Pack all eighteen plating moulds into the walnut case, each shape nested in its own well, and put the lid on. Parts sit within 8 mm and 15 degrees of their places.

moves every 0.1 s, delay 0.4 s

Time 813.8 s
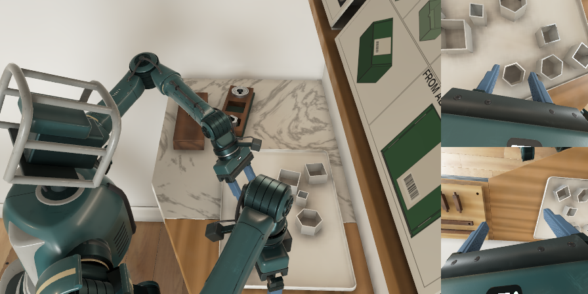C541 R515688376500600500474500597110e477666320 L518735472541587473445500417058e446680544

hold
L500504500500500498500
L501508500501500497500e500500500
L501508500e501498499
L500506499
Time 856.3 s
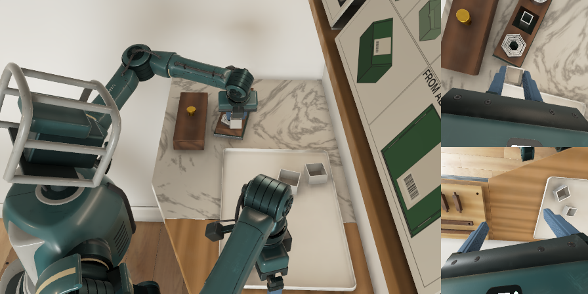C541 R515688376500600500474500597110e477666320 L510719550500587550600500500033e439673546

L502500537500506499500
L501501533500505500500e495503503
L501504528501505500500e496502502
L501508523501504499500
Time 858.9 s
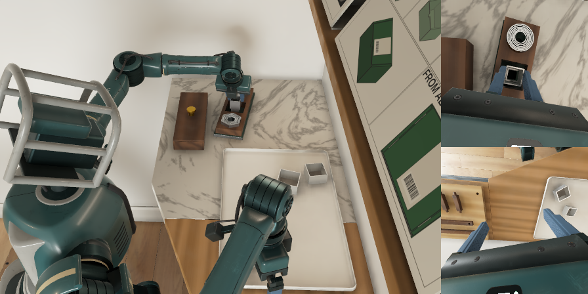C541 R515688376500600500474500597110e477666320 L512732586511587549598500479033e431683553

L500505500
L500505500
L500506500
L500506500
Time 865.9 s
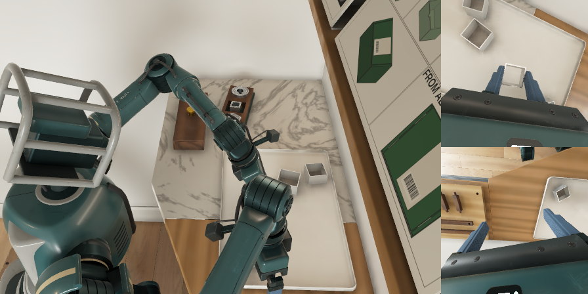C541 R515688376500600500474500597110e477666320 L529719470549587509519500402040e457669528

L491500555500484501500e478503519
L491500555500484501500e479505517
L491500555501484500500e480506516
L492500555501484500500e481506514
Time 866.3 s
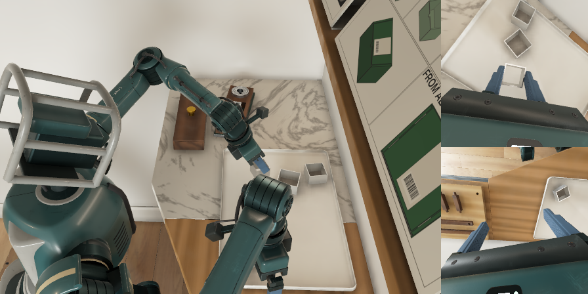C541 R515688376500600500474500597110e477666320 L526719495546587521542500409040e447670538

L492499554500484500500e482505512
L491500554500484500500
L491500554501484500500
L490501555501484500500
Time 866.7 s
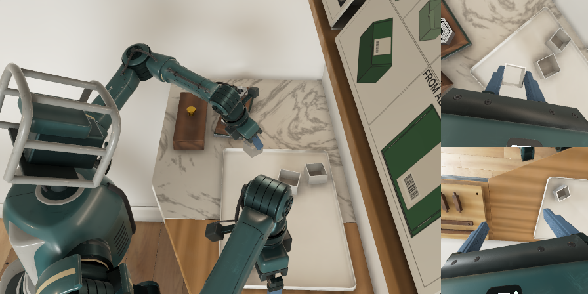C541 R515688376500600500474500597110e477666320 L522719519539587531563500422040e438673546

L491500555500484500500
L491500552500484500500e492503504
L492499549501485500500e495501502
L493499545501487500500e497502502
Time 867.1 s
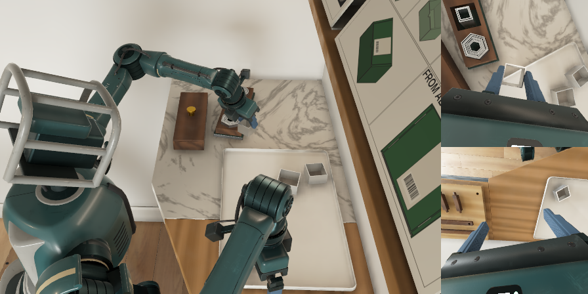C541 R515688376500600500474500597110e477666320 L519719542530587539579500439040e432676550

L493500542500488500500e498504502
L493501537500489500500e501503501
L494502532501490500500e502503500
L495506526501492500500e502503500
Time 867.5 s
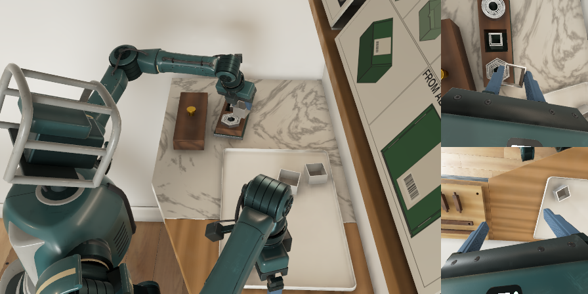C541 R515688376500600500474500597110e477666320 L515719565520587545591500459040e430678552

L496510521500494500500
L498513514500496500500
L499514508500497500500
L499511504
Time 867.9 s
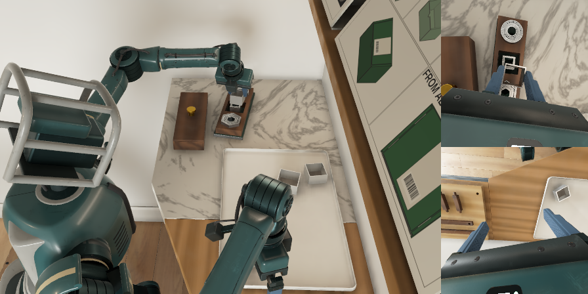C541 R515688376500600500474500597110e477666320 L512720580513587548597500474040e430679552

L500507501
L500504500
hold
hold
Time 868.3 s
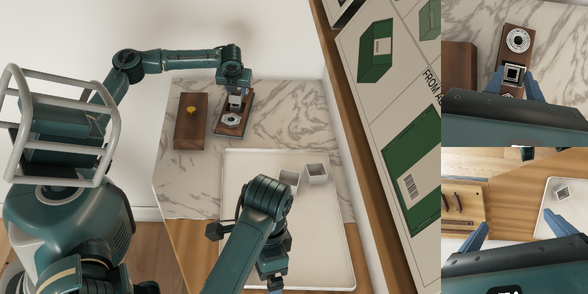C541 R515688376500600500474500597110e477666320 L512726586510587548598500480040e431681552

hold
L500501500
L500503500
L501505500
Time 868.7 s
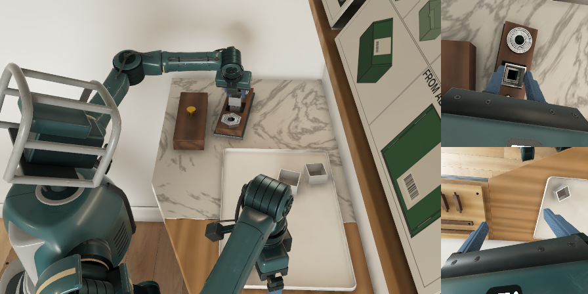C541 R515688376500600500474500597110e477666320 L511727586510587548598500480040e431682553

L501505500
L500505500
L500506499
L500506500
L500506500
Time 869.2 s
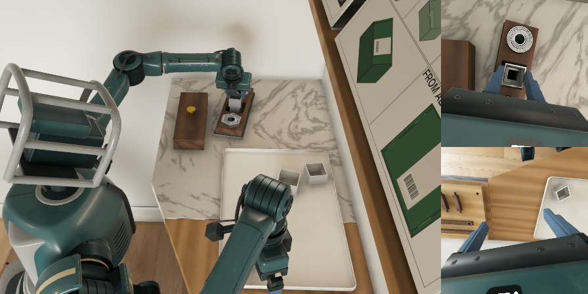C541 R515688376500600500474500597110e477666320 L512729586510587548598500480040e431682553

L500506500
L500506500
L500505500
L500505500
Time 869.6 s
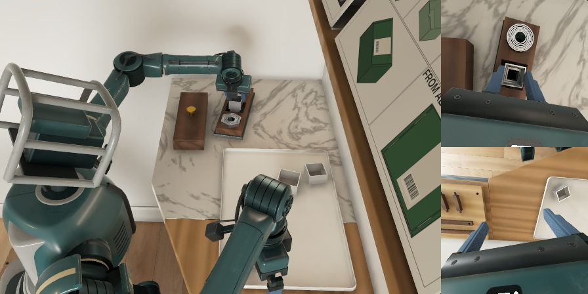C541 R515688376500600500474500597110e477666320 L512731586510587548598500480040e431683553

L500505500
L500506500
L500506500
L500506500
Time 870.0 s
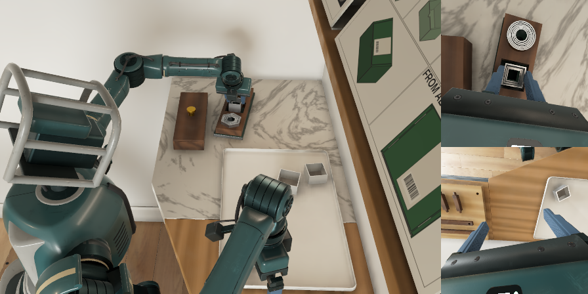C541 R515688376500600500474500597110e477666320 L512734586510587548598500480040e431684553

L500505500
hold
hold
hold
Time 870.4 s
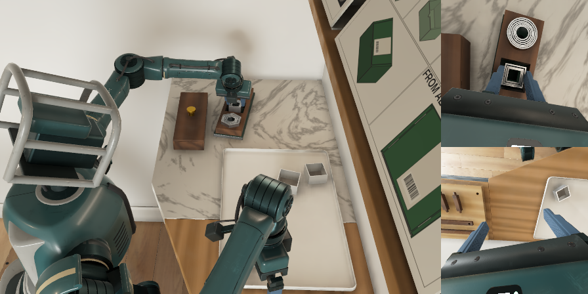C541 R515688376500600500474500597110e477666320 L512736586510587548598500479040e431685553

L500500500500500500510
L500500500500500500507
hold
L500500500
L500499500
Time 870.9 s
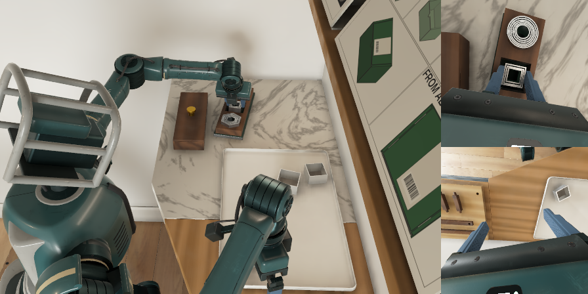C541 R515688376500600500474500597110e477666320 L512737586510587549598500480042e431686554

L500491500
L500480499500501500511
L500478483500503500500e496488498
L501484464500505500500
L501491450500507500500
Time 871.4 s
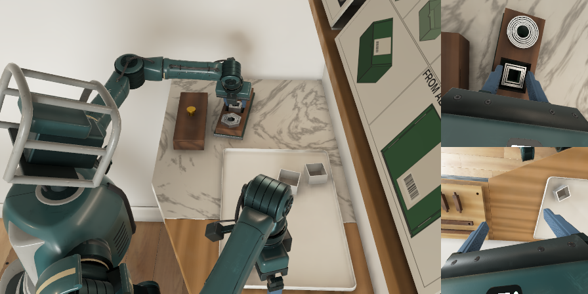C541 R515688376500600500474500597110e477666320 L512737586510587549598500480047e431685553

L500497445500508500500
L500500444500508500500e502492497
L501501444499508500500
L501501443499508501500
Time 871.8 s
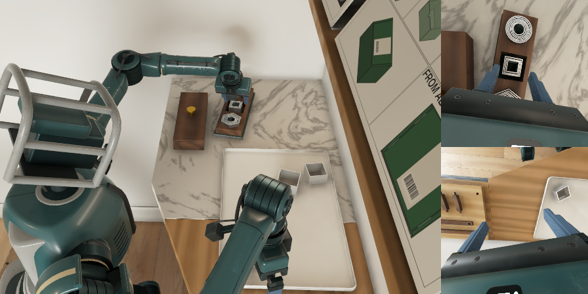C541 R515688376500600500474500597110e477666320 L512729576513587548597500474058e429681553

L500501443500508501500
L501501443500508500500
L501501444499508500500e518490488
L501500444499508500500e520488485
